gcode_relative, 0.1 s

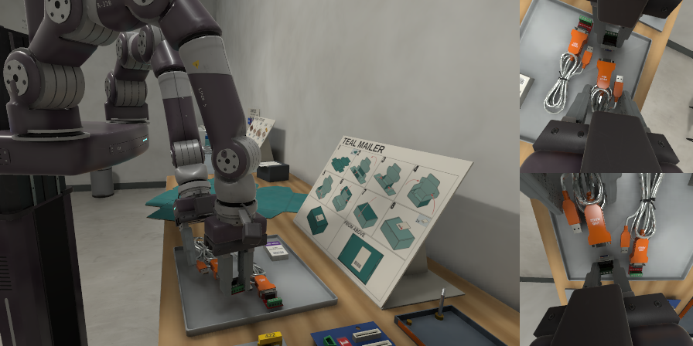R 436 -333 46, -1 0 -100, 88 48 -1, 25. L 374 -240 47, 25 -47 -85, -88 -48 0, 55. Base. Camera 464 -812 355, 2 97 -22, 100 -2 3

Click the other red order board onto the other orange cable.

T1 G91 G1 X-1.8 Y2.6 Z-0.4 A1.5 B0.7 C-1.5 S14.9
T2 G91 G1 X0.0 Y0.0 Z0.0 A0.0 B0.0 C0.0 S30.3
